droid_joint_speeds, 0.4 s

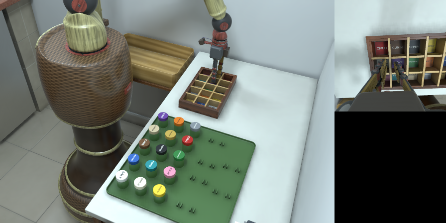R joints -28 31 38 85 0 25 31, 526 262 789, 0 0 -100, -7 -100 0, 24. Torso joints 262. Camera 763 -1010 1702, -26 70 -66, 94 35 0

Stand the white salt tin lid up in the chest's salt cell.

[0.04, -0.21, -0.02, 0.15, -0.01, 0.07, -0.08, 0.58, 0.000]
